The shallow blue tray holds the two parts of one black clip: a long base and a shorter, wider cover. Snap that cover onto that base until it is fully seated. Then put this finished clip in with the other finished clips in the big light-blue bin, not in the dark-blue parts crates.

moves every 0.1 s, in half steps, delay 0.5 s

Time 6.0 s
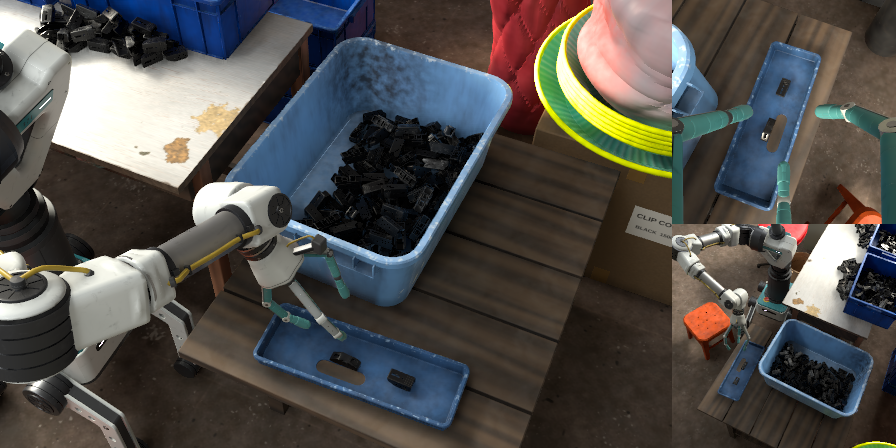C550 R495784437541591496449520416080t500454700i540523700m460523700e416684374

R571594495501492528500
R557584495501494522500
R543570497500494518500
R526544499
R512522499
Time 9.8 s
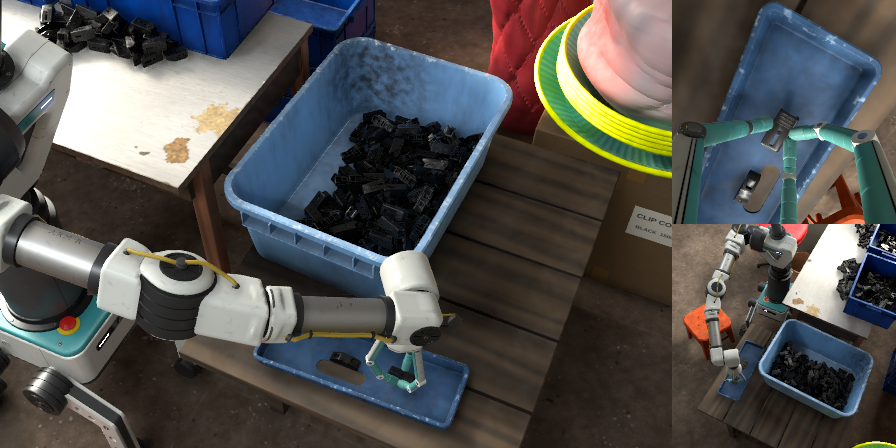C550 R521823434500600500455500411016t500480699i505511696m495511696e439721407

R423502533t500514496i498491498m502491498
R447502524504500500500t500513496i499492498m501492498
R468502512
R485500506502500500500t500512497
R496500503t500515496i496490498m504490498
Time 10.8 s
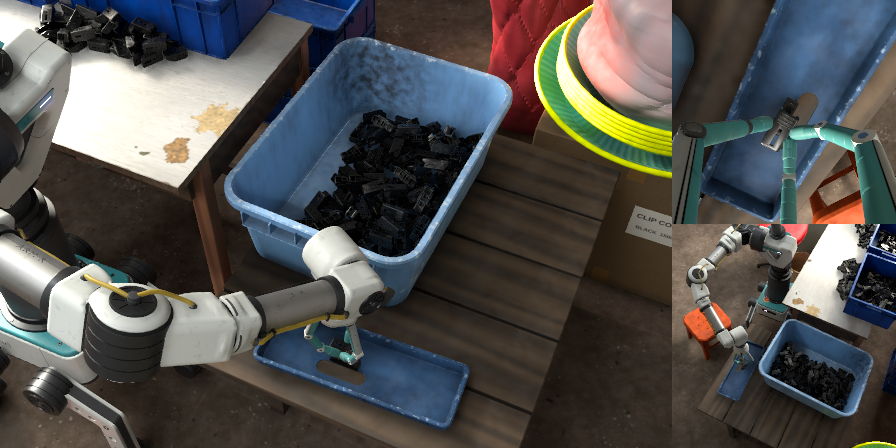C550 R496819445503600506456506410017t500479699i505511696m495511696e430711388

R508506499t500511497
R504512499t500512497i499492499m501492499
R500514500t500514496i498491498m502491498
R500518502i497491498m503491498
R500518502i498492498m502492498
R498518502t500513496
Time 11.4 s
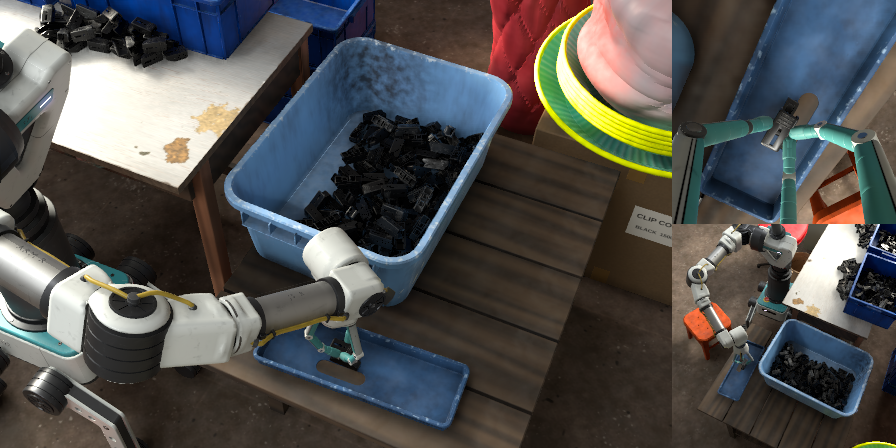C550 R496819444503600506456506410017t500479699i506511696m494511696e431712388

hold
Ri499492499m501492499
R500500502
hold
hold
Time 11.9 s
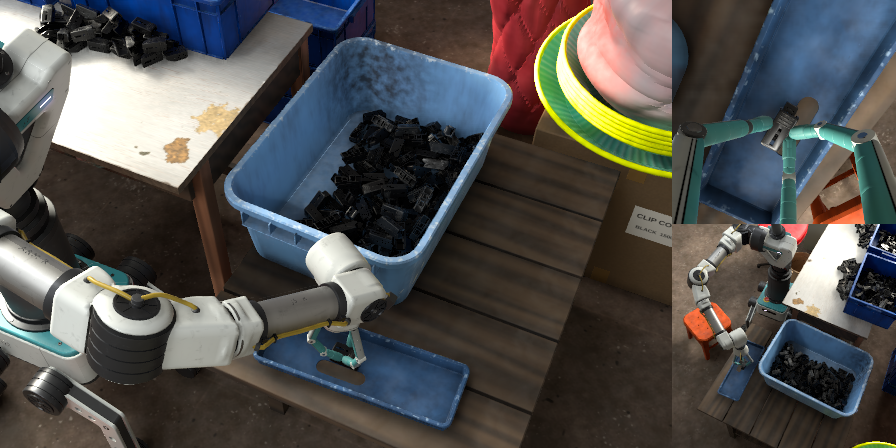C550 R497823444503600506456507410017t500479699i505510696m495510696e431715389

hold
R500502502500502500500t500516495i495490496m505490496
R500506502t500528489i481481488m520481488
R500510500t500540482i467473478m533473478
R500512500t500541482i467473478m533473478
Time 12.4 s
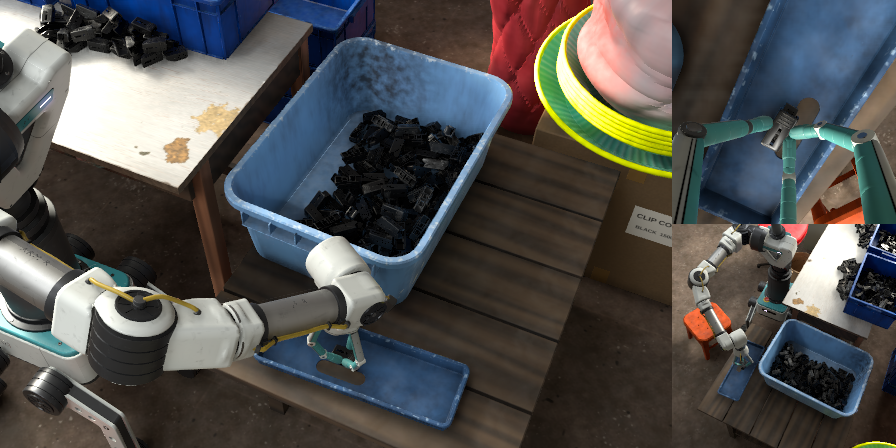C550 R497824444503600506456506410017t500479699i505511696m494510696e431715389

R500514500
R498518502
R498522502
R500520502
R498526502
R498528500
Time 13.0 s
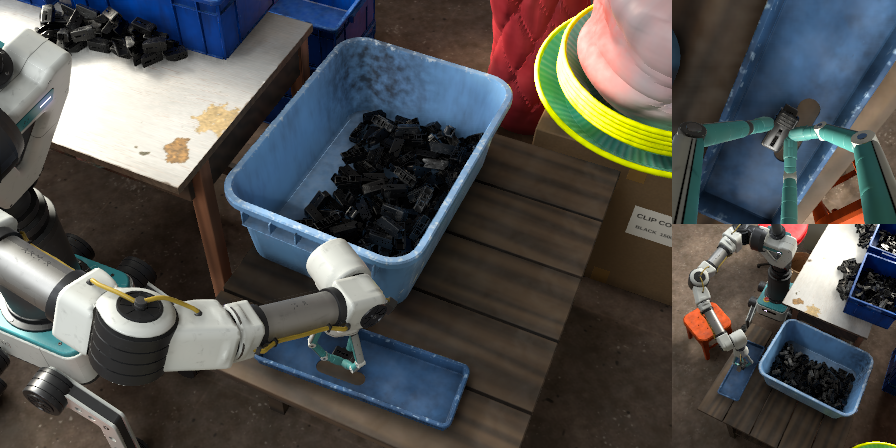C550 R497825444503600506455507411015t500481698i503511695m496511695e431716390

R498526500
R498526500
hold
Rt500538483
hold
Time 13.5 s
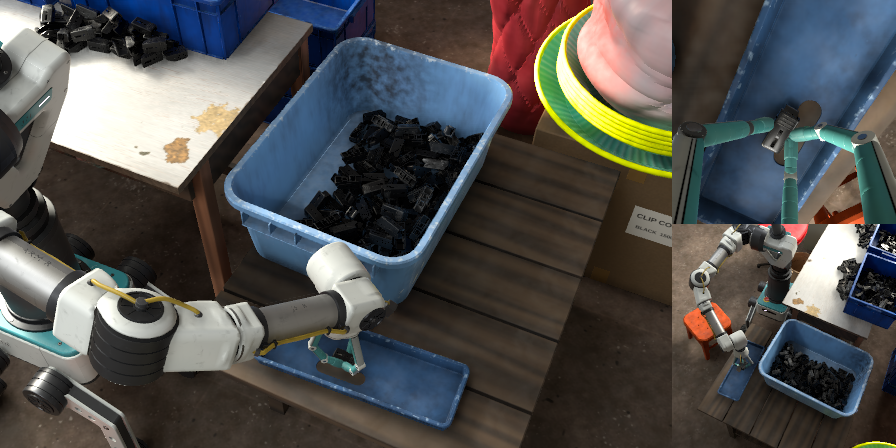C550 R497828444503600506455507411015t500482698i503511695m497511695e431718390

hold
R496498500
R496468500
R496430501500500496500
R496390503503500490500e481428461
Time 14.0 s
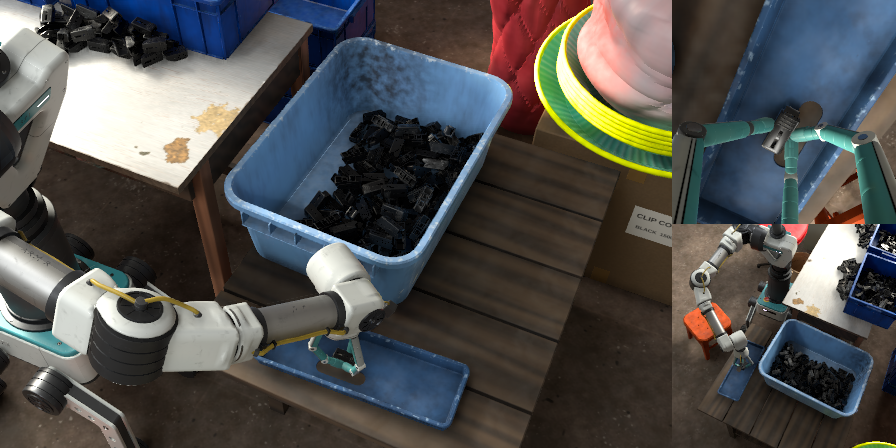C550 R497828445503600506455507411016t500482697i503512695m497512695e431718391

R491364507506502483500
R489358509511502477500
R486356512514502467500
R484356514517502462500
R482356518519502458500
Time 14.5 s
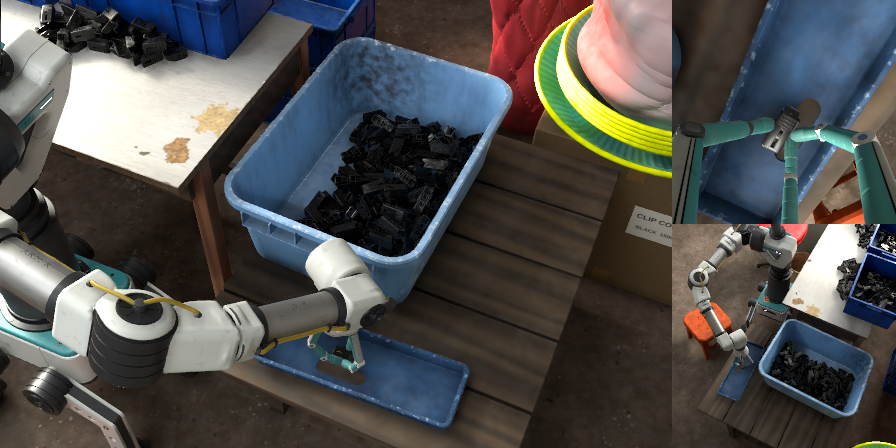C550 R497820445505600506456508411015t500482697i503512695m497512695e430713387

R483360522519500458500e424442434
R489368541521500460500e439450452
R496384564521500464500e465458477
R508416594520500472500
R518448617516500482500
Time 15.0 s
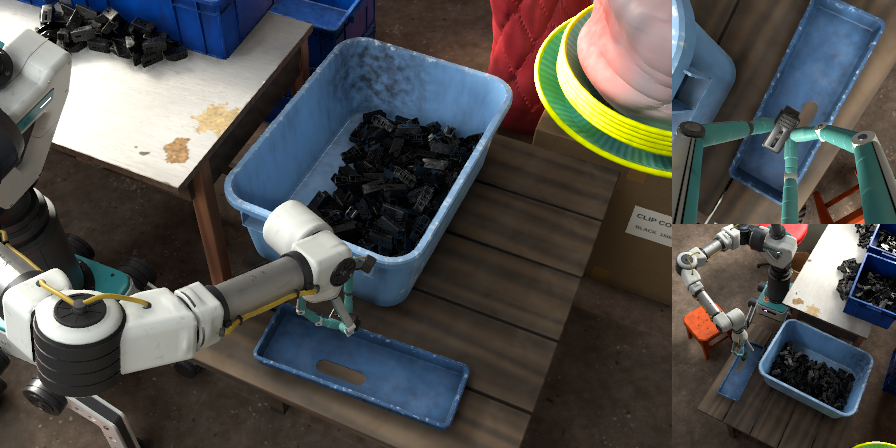C550 R496791447527595515458526413015t500482697i503512695m497512695e419696374

R526476634513500492500
R529492641513500496500e573504576
R531498643510500497500
R531498643510498497500
R531502643510498497500
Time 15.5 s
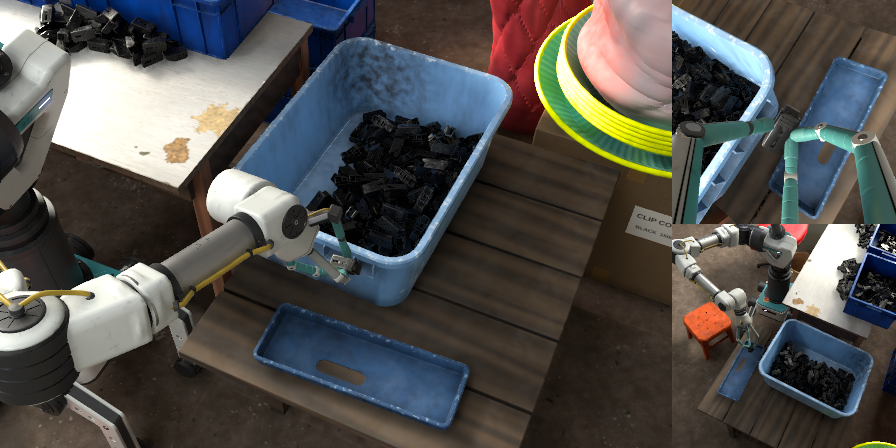C550 R498769461549583527466546418015t500482697i503512695m497512695e414687371

R531510641510498497500
R529524639508500499500e560530600
R530540635506500501500e557534608
R527562624502500502500
R524582614500500504500
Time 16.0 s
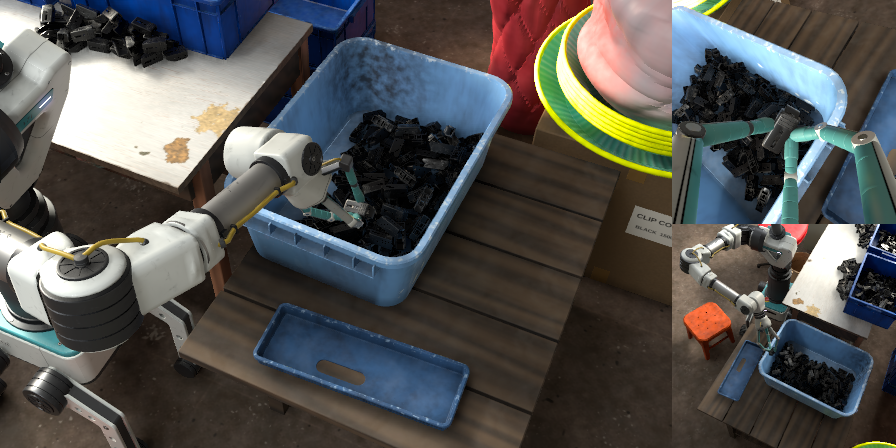C550 R504768489550580533468553422015t500482697i503512695m497512695e429689389

R520600597497500506500
R516610581
R513614558498502504500
R507608539
R503592521e506554535
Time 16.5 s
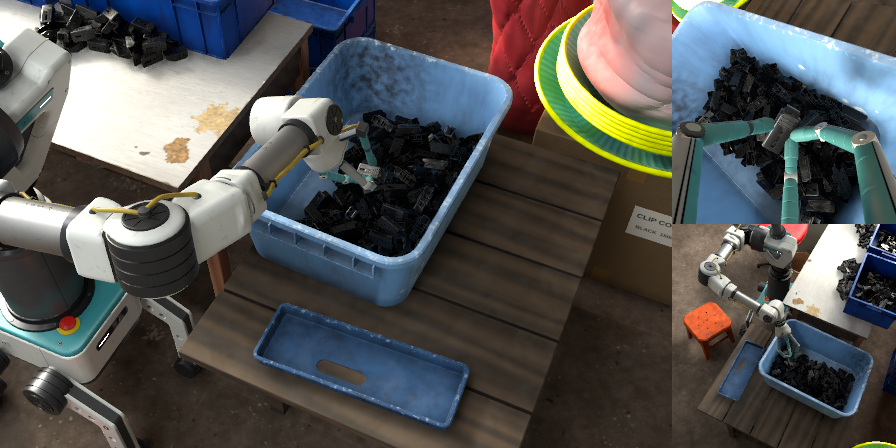C550 R510777516549580536467555423015t500482697i503512695m497512695e441696411

R499574510
R500546504
hold
hold
R498502502
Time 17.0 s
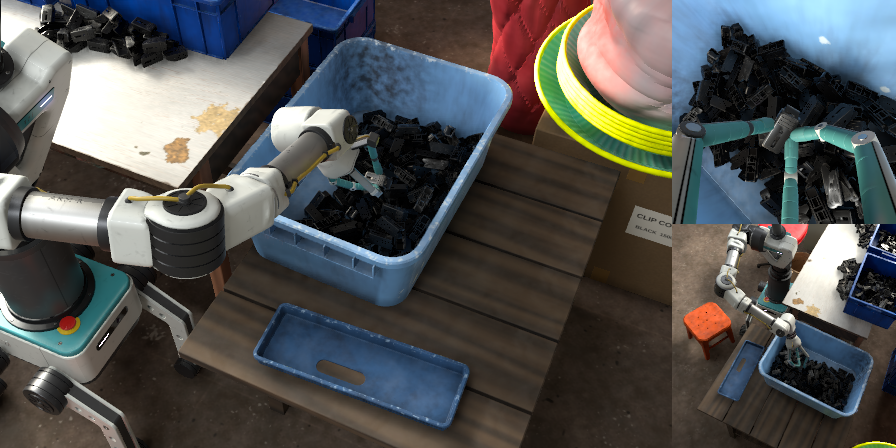C550 R513799527546582535465553423015t500482697i503512695m497512695e445710425

hold
hold
hold
hold
R498502502
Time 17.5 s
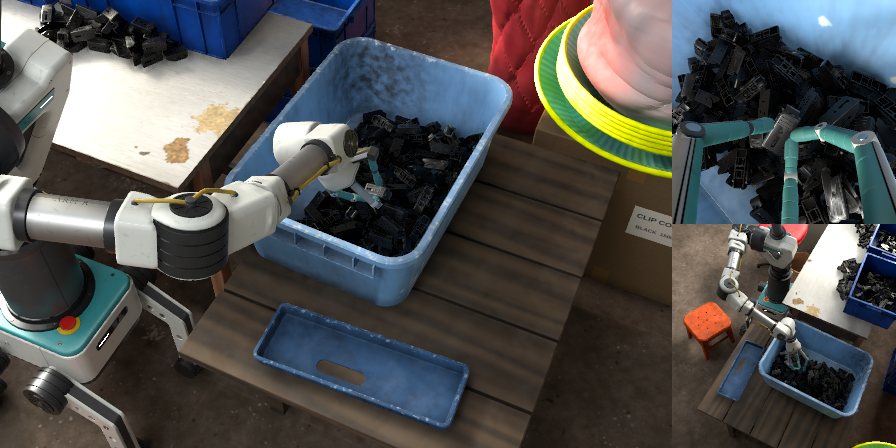C550 R513805527547581535465553423015t500482697i503512695m497512695e445713427

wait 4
R500502502
R500506502
R500510502
R500512502
R500514500
R500514500
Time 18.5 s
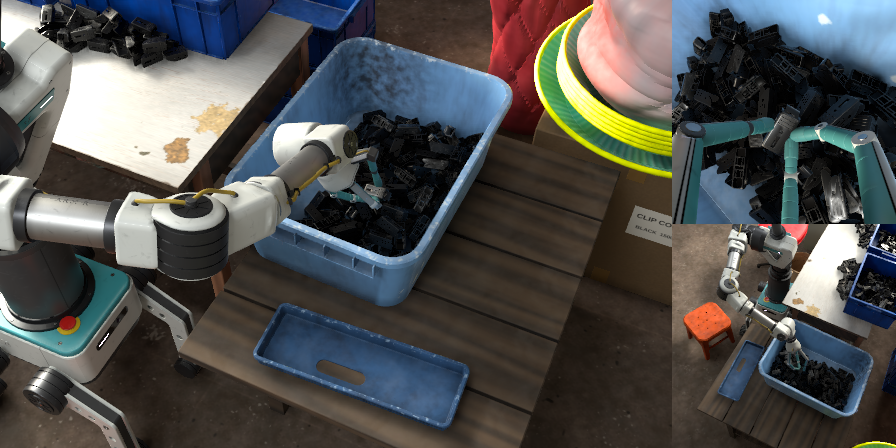C550 R513806527547581535465553423015t500482697i503512695m497512695e445713427

R500514500
R500514502
R498514502
R498514502
R500498502m532472478
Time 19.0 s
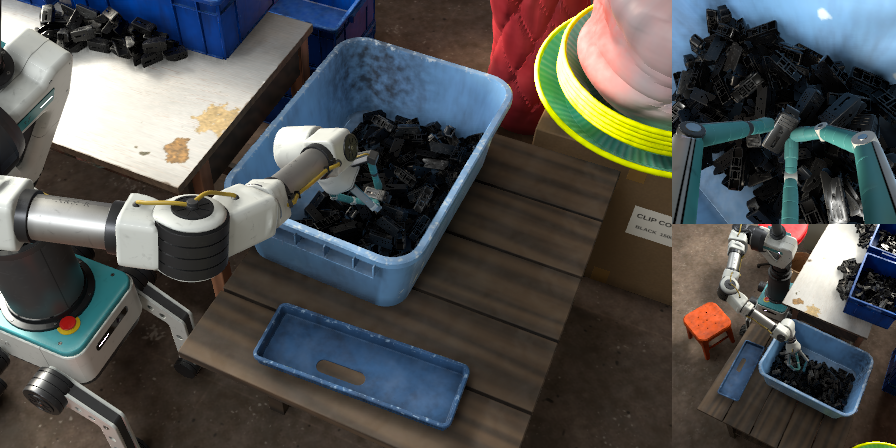C550 R513808527547581535465553423015t500482697i503512695m497512695e445715427

R500498500
hold
R500498500
hold
hold
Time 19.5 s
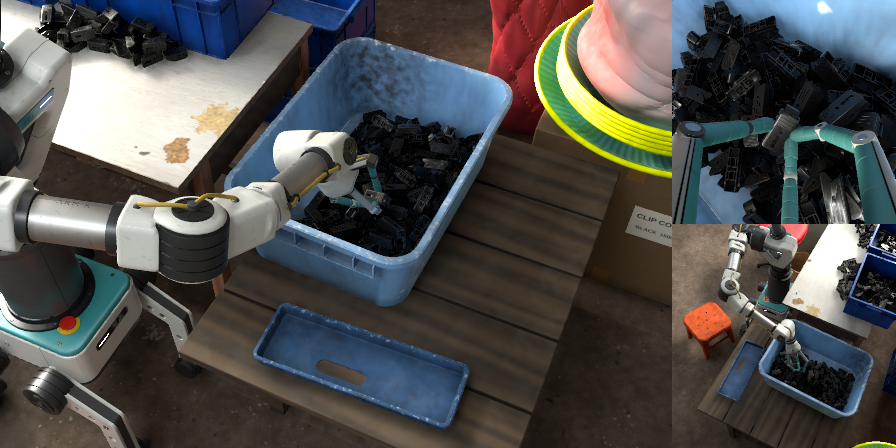C550 R513810528547581535465553423015t500482697i503511695m497511695e445716428

hold
Rt500522493i481484490m519484490
Rt500502499i498498499m502498499
Rt500499500i501500500m499500500
Rt500499500i501501500m499501500
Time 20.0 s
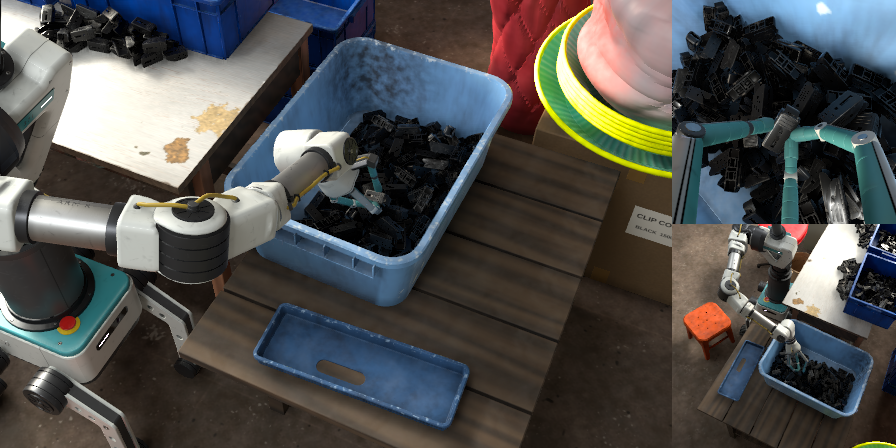C550 R513810527547581535465553423015t500482697i503512695m497512695e445716428

Rt500499500i501501500m499501500
Rt500499500i501501500m499501500
Rt500492500i511503501m489503501
Rt500491501i514502502m486502502
Rt500494502i514500503m486500503
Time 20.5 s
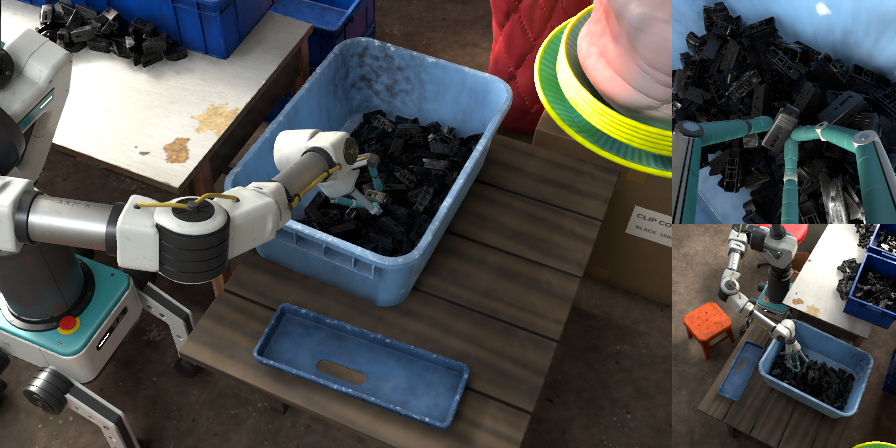C550 R513810527547581535465553423020t500479698i505513696m495513696e445716428

Rt500500501i508499502m492499502
R498490502i504499501m496499501
R496474500m498500500
R494450499i502500500
R494426497m499500500
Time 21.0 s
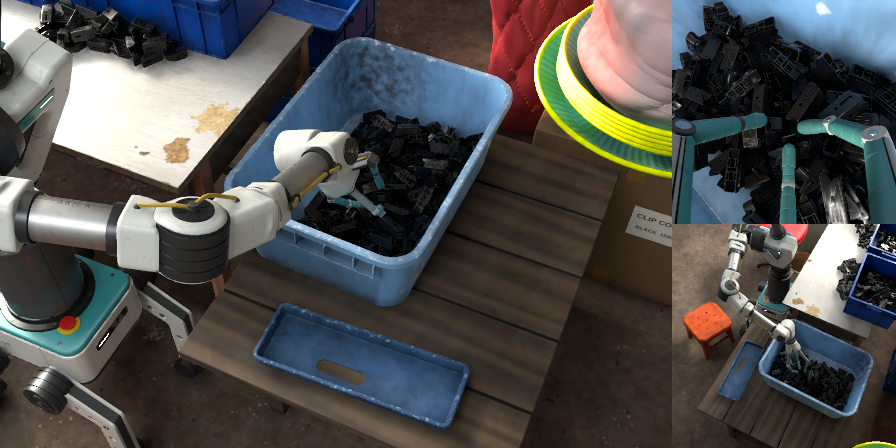C550 R513810527547581535465553423040t500470699i520515698m480515698e445716428

R492406497
R490388497
R489378495e495428475
R491374495e493426477
R490380497
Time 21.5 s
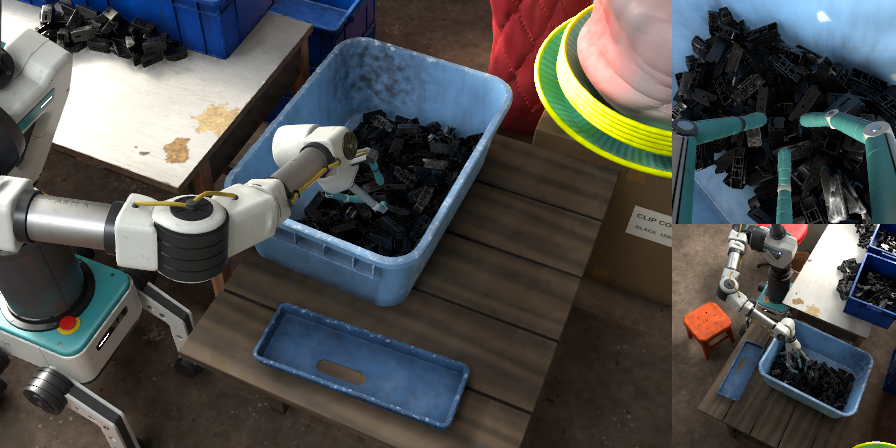C550 R513803527547581535465553423043t500471699i524514699m476514699e445712426

R490394497
R492418499
R494450499
hold
hold
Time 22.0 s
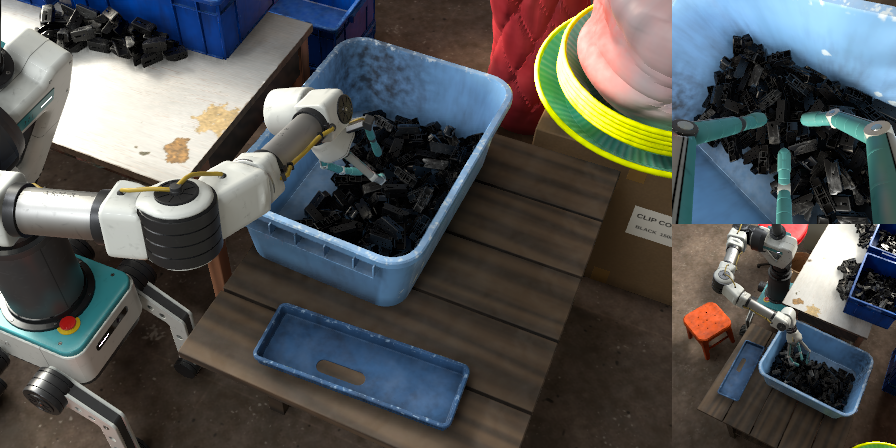C550 R511780526547581535465553423044t500471699i525514699m476514699e444698421

R500496502
hold
hold
hold
hold
